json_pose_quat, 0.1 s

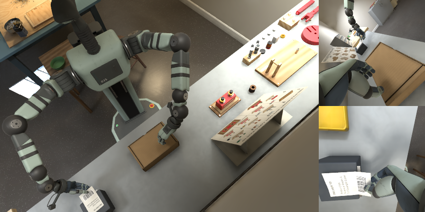R 547 -387 83, 56 71 -43, -40 -23 -89, 0, tips 13 32 104, 17 41 105, 3 42 105, -10 38 103. L 530 95 138, 1 0 -100, -13 99 0, 39, tips 13 -13 104, 18 -65 105, 3 -65 105, -11 -66 102. Base. Camera 903 20 1170, -46 11 -88, 49 86 -15
{"right": {"position": [0.547, -0.387, 0.083], "rotation": [0.516, -0.772, 0.348, -0.130], "gripper": 0.000, "thumb": [0.013, 0.032, 0.104], "index": [0.017, 0.041, 0.105], "middle": [0.003, 0.042, 0.105], "ring": [-0.010, 0.038, 0.103]}, "left": {"position": [0.530, 0.095, 0.138], "rotation": [0.003, -0.065, 0.998, 0.000], "gripper": 0.039, "thumb": [0.013, -0.013, 0.104], "index": [0.018, -0.065, 0.105], "middle": [0.003, -0.065, 0.105], "ring": [-0.011, -0.066, 0.102]}, "base": [0.000, 0.000, 0.000]}

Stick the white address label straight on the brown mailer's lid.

{"right": {"position": [0.538, -0.389, 0.108], "rotation": [0.516, -0.772, 0.348, -0.131], "thumb": [0.014, 0.043, 0.100], "index": [0.017, 0.035, 0.102], "middle": [0.003, 0.039, 0.103], "ring": [-0.010, 0.038, 0.102]}, "left": {"position": [0.529, 0.095, 0.138], "rotation": [0.004, -0.065, 0.998, 0.000]}}
